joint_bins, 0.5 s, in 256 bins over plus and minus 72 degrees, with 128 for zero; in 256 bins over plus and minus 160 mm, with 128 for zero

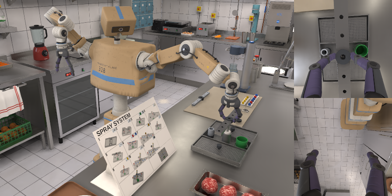R joints 149 27 -110 120 -71 49 92, 288 -192 289, 0 0 -100, 0 100 0, 126, tips 0 -74 146, 0 74 147. L joints -18 123 -61 63 -43 57 -22, 40 767 152, -28 -2 -96, 1 100 -2, 33, tips 0 25 146, 0 -24 146. Torso joints 551. Base. Camera 1249 1070 774, -76 -51 -40, -56 83 1

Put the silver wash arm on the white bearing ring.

128 128 128 128 128 128 128 255 128 128 128 128 128 128 126 121 132 128 130 120 131 37 128 128 128 128 128 128 128 128 128 128
